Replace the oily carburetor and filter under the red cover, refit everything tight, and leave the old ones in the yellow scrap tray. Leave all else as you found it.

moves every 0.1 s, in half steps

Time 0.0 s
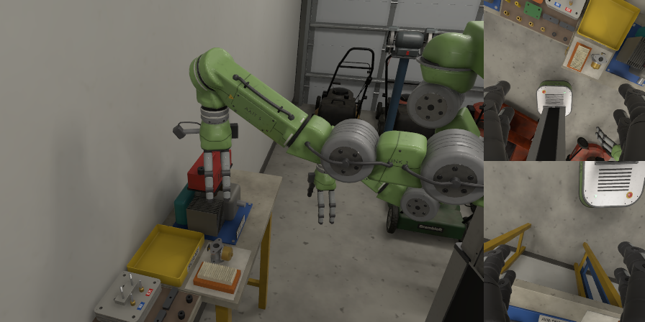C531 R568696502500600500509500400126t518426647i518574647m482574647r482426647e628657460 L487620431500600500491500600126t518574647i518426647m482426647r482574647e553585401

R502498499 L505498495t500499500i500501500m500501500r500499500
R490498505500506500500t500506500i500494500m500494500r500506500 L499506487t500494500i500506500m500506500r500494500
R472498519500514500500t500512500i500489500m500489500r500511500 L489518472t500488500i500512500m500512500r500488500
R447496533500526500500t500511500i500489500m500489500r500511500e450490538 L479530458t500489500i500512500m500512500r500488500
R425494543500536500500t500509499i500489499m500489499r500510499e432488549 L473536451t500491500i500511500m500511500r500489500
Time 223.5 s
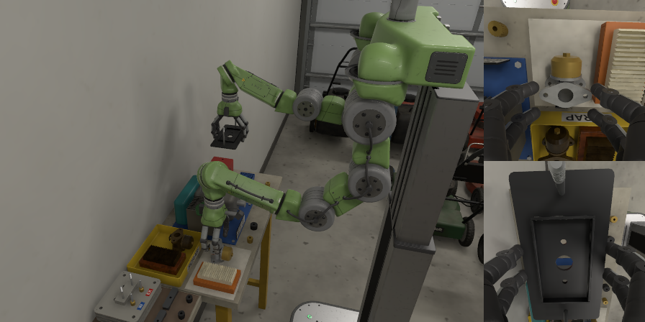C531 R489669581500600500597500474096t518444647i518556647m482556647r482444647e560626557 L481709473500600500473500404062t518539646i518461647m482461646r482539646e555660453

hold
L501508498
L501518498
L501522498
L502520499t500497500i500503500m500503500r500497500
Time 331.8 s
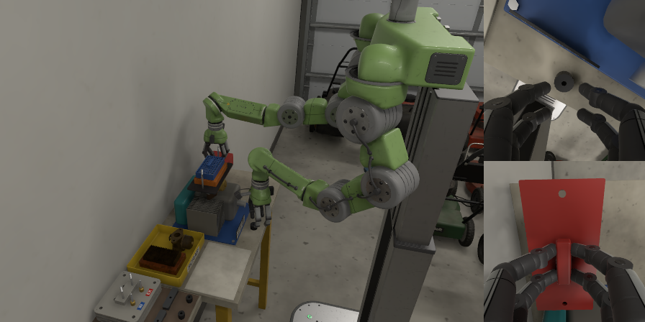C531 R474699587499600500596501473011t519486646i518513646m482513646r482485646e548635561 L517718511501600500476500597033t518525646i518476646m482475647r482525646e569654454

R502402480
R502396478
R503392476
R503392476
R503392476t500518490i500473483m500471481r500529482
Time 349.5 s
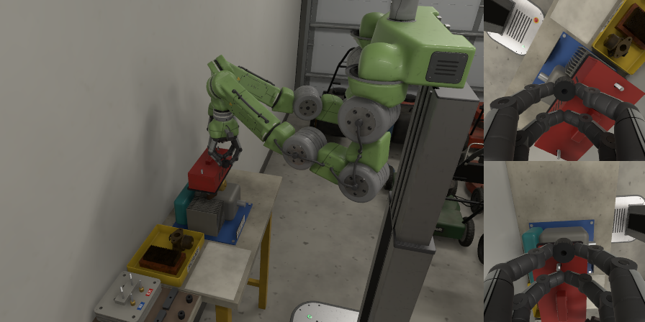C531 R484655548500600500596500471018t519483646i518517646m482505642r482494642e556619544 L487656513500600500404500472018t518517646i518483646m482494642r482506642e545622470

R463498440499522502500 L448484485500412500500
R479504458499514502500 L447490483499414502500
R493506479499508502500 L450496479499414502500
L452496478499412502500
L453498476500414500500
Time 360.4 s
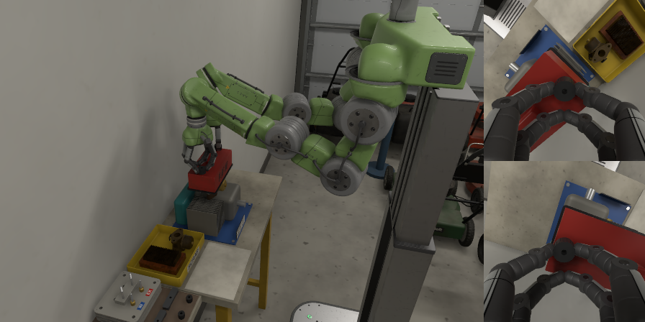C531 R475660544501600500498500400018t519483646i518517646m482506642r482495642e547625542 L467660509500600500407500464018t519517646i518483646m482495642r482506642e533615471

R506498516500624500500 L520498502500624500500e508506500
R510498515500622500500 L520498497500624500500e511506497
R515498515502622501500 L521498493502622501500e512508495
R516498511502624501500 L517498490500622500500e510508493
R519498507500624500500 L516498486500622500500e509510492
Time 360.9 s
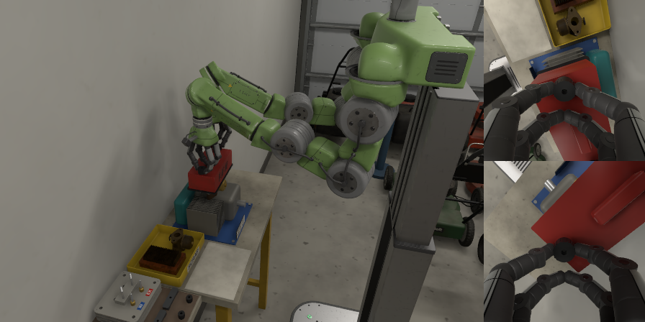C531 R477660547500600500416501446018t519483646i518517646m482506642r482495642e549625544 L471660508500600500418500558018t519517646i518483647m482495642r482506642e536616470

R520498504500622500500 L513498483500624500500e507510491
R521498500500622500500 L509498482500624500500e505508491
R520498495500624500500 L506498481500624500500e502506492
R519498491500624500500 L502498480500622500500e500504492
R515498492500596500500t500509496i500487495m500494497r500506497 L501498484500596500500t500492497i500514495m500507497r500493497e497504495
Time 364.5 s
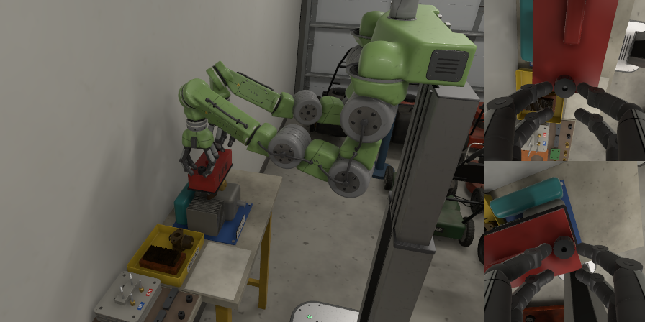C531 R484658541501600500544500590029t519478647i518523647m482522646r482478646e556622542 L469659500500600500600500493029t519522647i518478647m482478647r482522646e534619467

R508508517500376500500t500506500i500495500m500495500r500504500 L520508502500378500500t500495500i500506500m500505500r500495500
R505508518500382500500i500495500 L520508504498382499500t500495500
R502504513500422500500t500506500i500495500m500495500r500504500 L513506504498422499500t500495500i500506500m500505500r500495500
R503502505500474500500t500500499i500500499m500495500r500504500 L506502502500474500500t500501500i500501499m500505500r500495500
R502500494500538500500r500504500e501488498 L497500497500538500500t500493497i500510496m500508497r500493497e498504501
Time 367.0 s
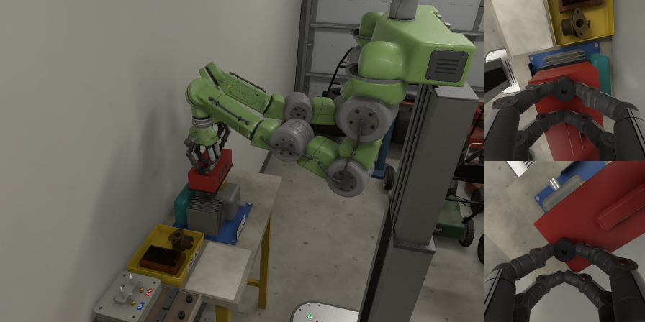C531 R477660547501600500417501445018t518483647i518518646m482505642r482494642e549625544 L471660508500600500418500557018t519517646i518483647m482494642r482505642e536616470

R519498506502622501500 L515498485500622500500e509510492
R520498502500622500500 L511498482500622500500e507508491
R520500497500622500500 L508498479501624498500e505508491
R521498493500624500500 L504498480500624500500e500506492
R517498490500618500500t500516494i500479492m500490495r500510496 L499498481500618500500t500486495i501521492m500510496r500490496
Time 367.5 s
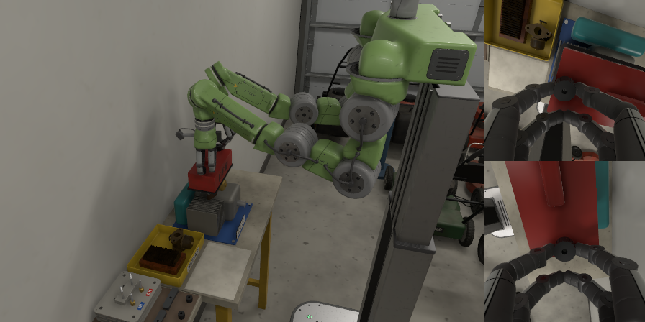C531 R482660547500600500413500549018t519484647i518518646m482505642r482494642e554625544 L473660504500600500512500599018t519517646i518483647m482494642r482505642e538618468

R512498493500578500500t500506498i500491497m500496498r500504498 L498498487500580500500t500495498i500508497m500504498r500496498e499498496
R505498495500532500500t500499500i500501500m500501500r500499500 L500498494t500501500i500499500m500499500r500501500
Rm500501500 L501500498500506500500
Rt500498500i500501500m500502500r500499500 Lt500501500i500498500m500498500r500502500
R502500501500500500500t500498500i500501500m500502500r500498500 Lt500502500i500498500m500498500r500502500
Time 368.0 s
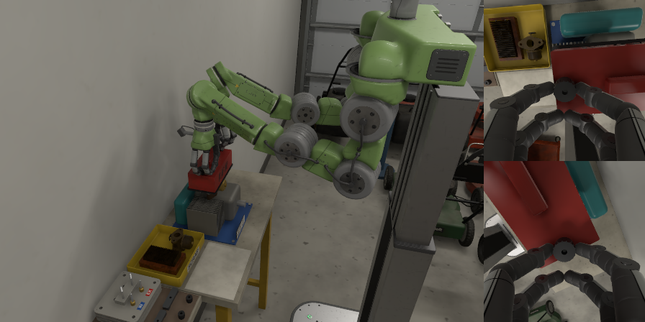C531 R483660547500600500427500568024t518481647i518520647m482507643r482492643e555625544 L473660503500600500536500593023t519520647i518481647m482492642r482508642e538618467

Rt500496500i500505500m500506501r500494501 Lt500504500i500496500m500497500r500503500
Rt500496499m500511502r500491502 Li500497500m500497500r500503500
R502496501500486500500t500498499i500502500m500511503r500490503 L504496501500486500500t500501500m500492502r500508502
R495490505500442500500i500499500m500509503r500492503 L504490507500442500500m500491503r500509503
R490486507500400500500t500501500m500506502r500495502 L504486514500400500500m500491503r500509503
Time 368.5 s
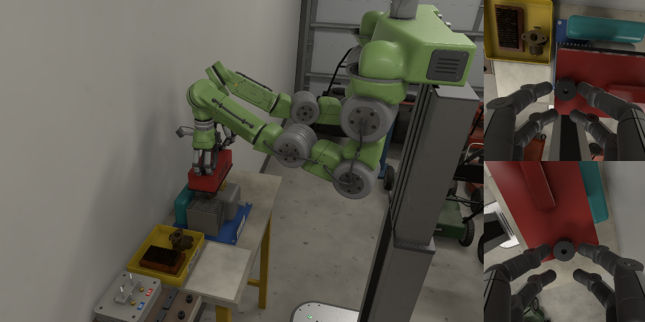C531 R482659547500600500412501547030t518477646i518523647m482519646r482480646e554624544 L473659504501600500510500599029t519522647i518477647m482484645r482516645e538619468

R486484504500380500500r500497501 L501484517500380500500m500494503r500507503
R483486501500378500500e492482500 L499486518500378500500m500496502e488498513
R484492498500378500500e487496501 L493492517500378500500e488488511
R485496494500378500500m500501500r500499500e487504501 L490496512500378500500r500501500e487486509
R486498490500378500500e488504499 L489498509500378500500m500499500e487488509
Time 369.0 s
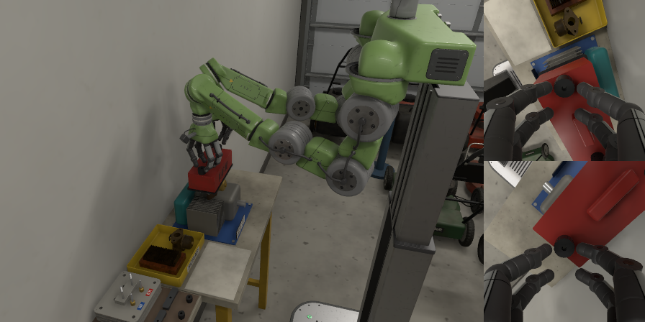C531 R478657547501600500412501452029t518478647i518523647m482522647r482479646e551620544 L471657508501600500423501564029t519522647i518477647m482479647r482522647e535618471

R487498486500378500500e488502499 L488498507499378502500e485488508
R492498483500378500500e488502497 L485500502498378501500e483490508
R497498480498376499500e491502495 L484498499500376500500e482494505
R499498481498378499500 L485498494500376500500e482498503
R504498480500378500500e497490497 L486498492500376500500e485502502
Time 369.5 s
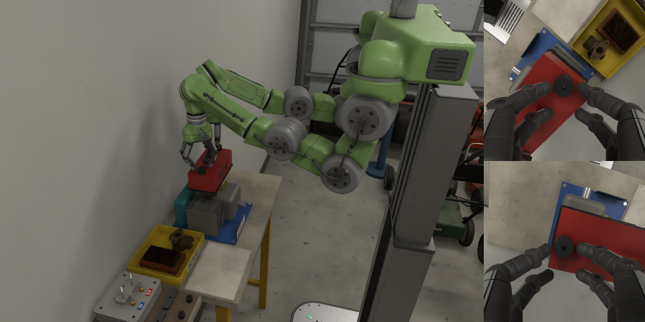C531 R475657543501600500513500401029t518478647i518523647m482522647r482478646e548619543 L467657508501600500413501451029t519522647i518477647m482478647r482522647e532616472

R509498482499378502500e499498496 L489498488500378500500e488502499
R513500483500378500500e501508496 L492500485499378502500e491500495
R515496485500378500500e499506496 L495498482499378502500e493500494
R518498488500376500500e497504495 L499498481500378500500e496504493
R521500493499376502500e502506499 L504498480500376500500e498500491
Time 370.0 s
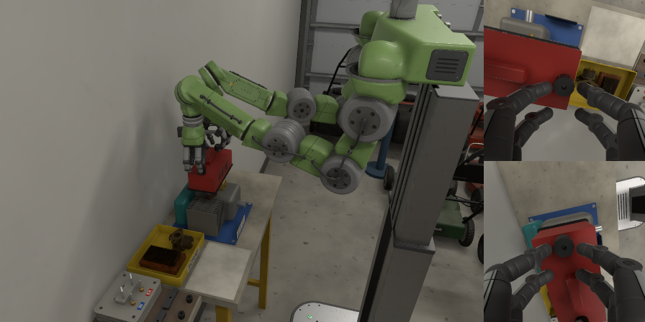C531 R478657539501600500594499466029t518478647i518523647m482522647r482478646e550620541 L464657504500600500503500400029t519522647i518477647m482478647r482522647e530616470

R522498496499378502500e506508500 L506498481500376500500e503498490
R523498500498378499500e506508500 L509498482500378500500e505500491
R522500504500376500500e501506502 L515502485498378499500e507506491
R518504509500376500500 L516502488498378499500e508512494
R518508511500378500500e508498502 L517508490500378500500e510516495
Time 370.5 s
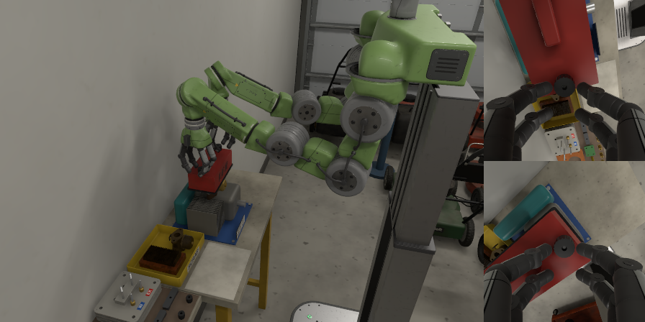C531 R482658540501600500580499560029t518478647i518523647m482522647r482478646e555622541 L467658500501600500585499447029t519522647i518477647m482478647r482522647e533617468

R515508515498378499500 L521508493500376500500e510522495
R512510516498376499500t500504500i500496500m500496500r500504500 L521510498500376500500t500495500i500505500m500505500r500496500e509530498
R507508519499376502500t500505500i500495500m500495500r500505500 L522508504500378500500t500494500i500506500m500506500r500495500
R504506516499392502500t500505500i500495500m500495500 L519508506498394499500t500494500i500506500m500506500r500495500
R502504509500436500500t500500499i500500499m500495500r500505500e503482503 L512502503498436499500t500501500i500506500m500505500r500495500
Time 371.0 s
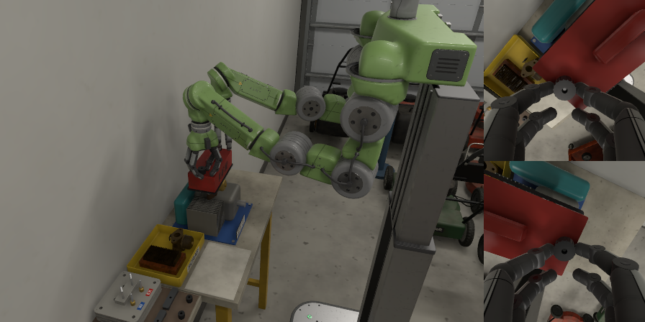C531 R484660544500600500481500598022t518482647i518519647m482518647r482482646e558619543 L471660501500600500584500554021t519518647i518481647m482484647r482517647e536624468

R502502501500492500500t500501499i500497499m500498499r500501499e498490499 L502500501500490500500t500497498i500505498m500503498r500497499
R500500492500556500500t500508497i500487496m500490496r500510496 L493500496500554500500t500490496i500514494m500512495r500489495
R501500484500600500500t500515495i500479492m500482492r500518492 L487500494500600500500t500482493i500522490m500519491r500482491
R499498481502620501500t500518493i500475489m500479490r500521490 L485498496502620501500t500481492i500525488m500520490r500480490
R495498482502622501500r500514493 L484498499502622501500t500481492m500514493r500486494
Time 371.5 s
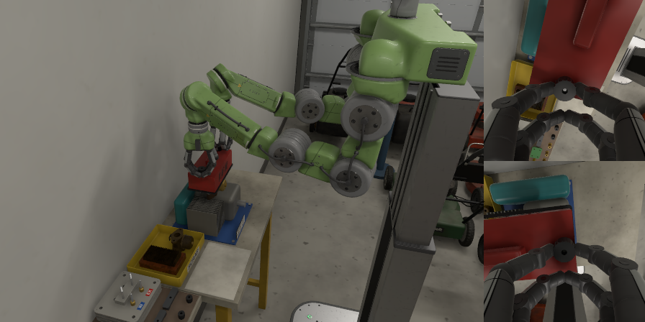C531 R484660541500600500545500589018t518483646i518517646m482506642r482494642e558621542 L469660500501600500600499491018t519517646i518483646m482495642r482506642e535622467

R490498485500622500500t500518493i500475489m500488494 L484498504500622500500r500488495
R489498488500624500500r500512495 L485498508500624500500m500512494
R486498492500624500500t500517493 L488498511500622500500r500488494
R485498494500622500500 L492498514502622501500
R486498498500622500500 L496498515502622501500
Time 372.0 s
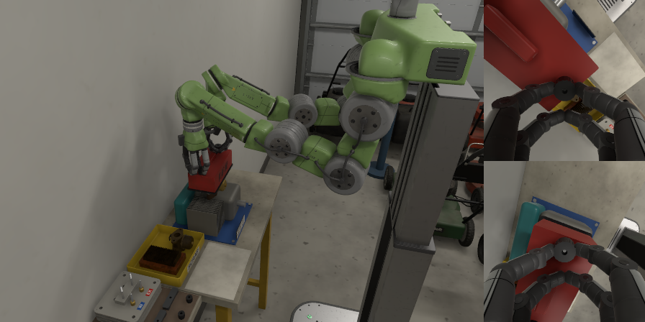C531 R480660539501600500600499501018t518483646i518518646m482506642r482495642e552625541 L465661503501600500538500407018t519517646i518483646m482495642r482506642e532616469

R485498502502622501500 L499498516502624501500e493486510
R486498506502622501500 L503498518502622501500e493496510
R489498509500622500500 L508498517500622500500e495500511
R492498512500622500500 L510498515500622500500e499502510
R494498515500624500500 L515498513500622500500e502502507
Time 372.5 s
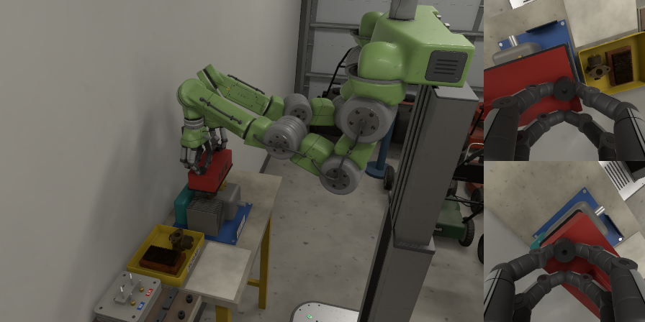C531 R476661542501600500547500412018t518483646i518518646m482506642r482495642e548625542 L465661507501600500435500424018t519517646i518483646m482495642r482506642e532614471

R498498516502624501500 L518498509502624501500e505502504
R501498517502622501500e493498504 L519498507502624501500e508504502
R506498516500622500500 L520498502502622501500e508506500
R510498515500624500500 L521498498500622500500e509508498
R513498514502624501500 L521498493500622500500e509506496
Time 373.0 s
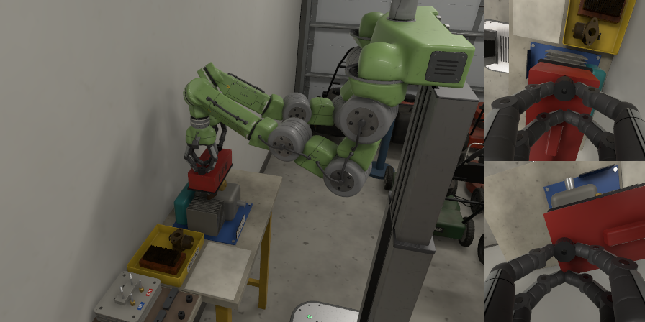C531 R476661546501600500442500418018t518483646i518518646m482506642r482495642e548625544 L470661509500600500403500522018t519517646i518483646m482495642r482506642e535616471

R516498511502622501500 L519498491500624500500e510504495
R519498507500622500500 L516498486500624500500e508506494
R520498504500622500500 L515498484500622500500e506510493
R520498502500624500500 L512498481500622500500e505508491
R520498497502624501500 L508498479500622500500e502506492
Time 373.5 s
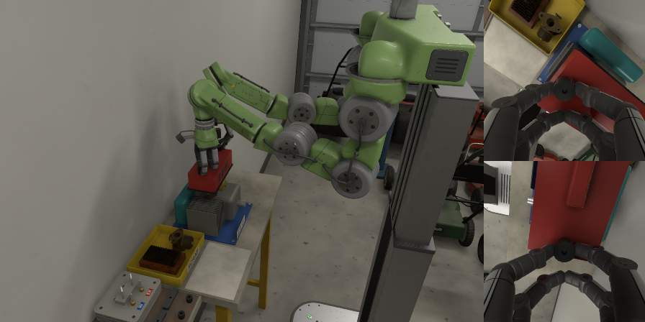C531 R481661548500600500401501514018t518483646i518518646m482506642r482495642e552625545 L473661505500600500475500597018t519517646i518483646m482495642r482506642e538618469

R519498493502622501500 L502498478500624500500e500504492
R517498492500608500500t500512495i500483493m500492496r500508496 L499498481500610500500t499488495i500517493m500508496r500492496e498502493
R510498495500566500500t500503499i500496499m500498499r500502499 L499498487500566500500t500497499i500504499m500502499r500498499
Rt500499500i500501500m500501500r500499500 Lt500501500i500499500m500499500r500501500
R502496499t501499500i500501500m500501500r500499500 L502498499t500501500i500498500m500499500r500501500
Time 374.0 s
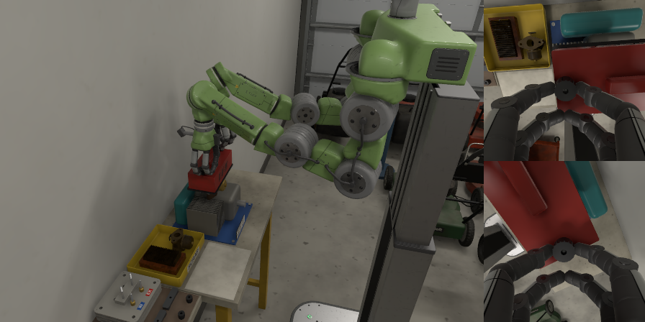C531 R483660547500600500427500568022t517481647i518519647m482507643r482493643e555626544 L473660503500600500536500593022t520519647i518482647m482493643r482507643e539618467

Rt501499500i500502500m500502500r500498500 Lt499501500i500498500m500498500r500502500
Rt500499500i500502500m500502500r500498500 Lt500501500i500498500m500498500r500502500
Rt500495499i500506499m500509501r500490501 L502498499t500505500i500495500m500490502r500509502
Rt500494500i500504500m500512503r500488503 Lt500505500m500488503r500512503
Rt500497500i500502500m500512503r500488503 Lt499503500i500497500m500488503r500511503
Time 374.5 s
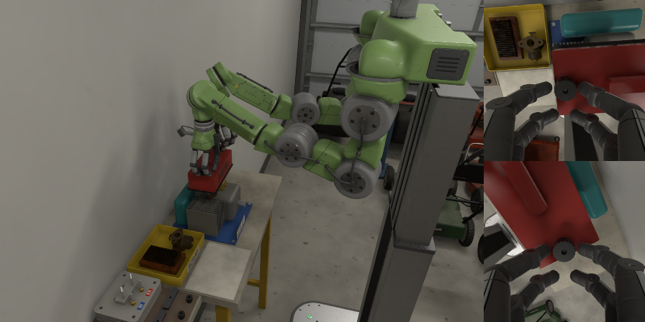C531 R483660547500600500427500568032t518475647i518524646m482517645r482483644e555625544 L473660503500600500536500593032t519524647i518477647m482484645r482517645e539618467

Rr500492502 Lt499500500m500492502r500508502
R504486501m500505501r500495501 L502486499m500495501
R504466501i500501500m500503501r500496501 L502468499
R508456517500494500500t500494500i500506500m500508501r500492501 L497462480500492500500t500505500i500495500m500493501r500507501
R515462542500484500500t500489500i500512500m500513501r500487501 L491474452500482500500t500511500i500489500m500488501r500512501
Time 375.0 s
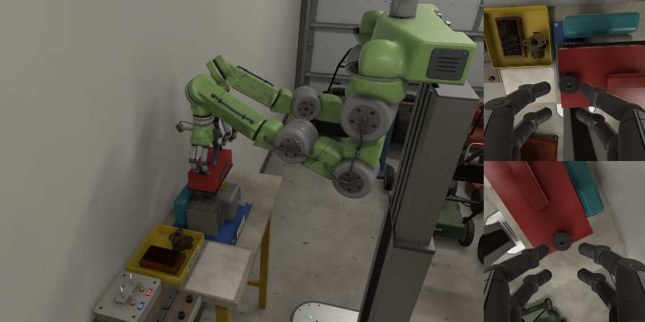C531 R483654549500600500425500566038t518473647i518527647m482526647r482474647e555620544 L472655500500600500532500595037t518527647i518474647m482475647r482525647e538615467

R522482569500472500500t500487500i500513500m500514500r500487500e513472527 L482490424500470500500t500513500i500487500m500486500r500514500e493506473
R527502587500464500500e520484533 L476500408500464500500i500490500e488518468
R529516596500462500500r500495500 L474508403500462500500e488518468
R529520596500462500500 L477514406498464499500r500503500e490516468
R524518582500468500500e507502521 L483514422498470499500m500499500e491516474
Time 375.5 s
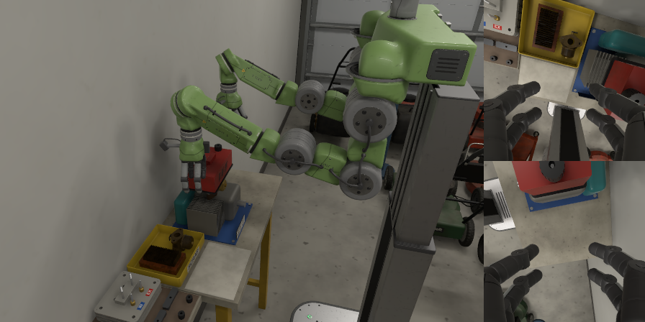C531 R490656572500600499408500539060t518462647i518538647m482538647r482462647e560617552 L466657477501600500502500600059t518538647i518462647m482463647r482538647e537618458

R518514559502476501500e505504520 L487512444498478499500e493508488
R513508535502486501500 L492506469499486502500
hold
L504498495
hold
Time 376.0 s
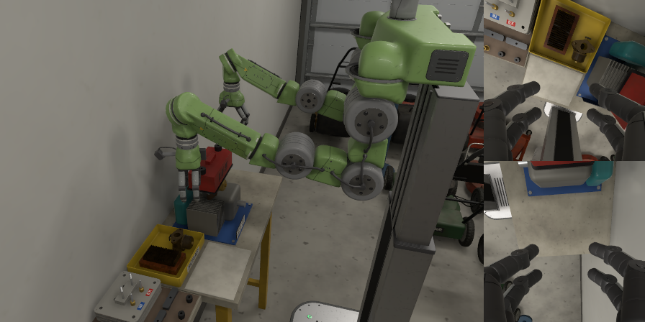C531 R491658578500600500405500531060t518462647i518538647m482538647r482462647e562617555 L465658471500600500493500600059t518538647i518462647m482463647r482538647e536619456

hold
L502500501
hold
hold
hold
hold
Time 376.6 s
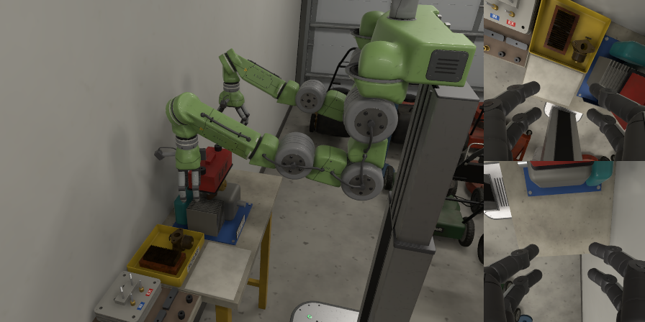C531 R491658578500600500405500531060t518462647i518538647m482538647r482462647e562617555 L464658471500600500493500600059t518538647i518462647m482463647r482538647e536619456

hold
hold
hold
hold
hold
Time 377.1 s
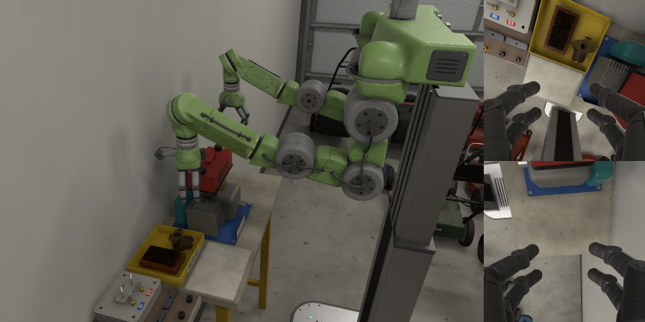C531 R491658578500600500405500531060t518462647i518538647m482538647r482462647e562617555 L465658471500600500493500600059t518538647i518462647m482463647r482538647e536619456

done
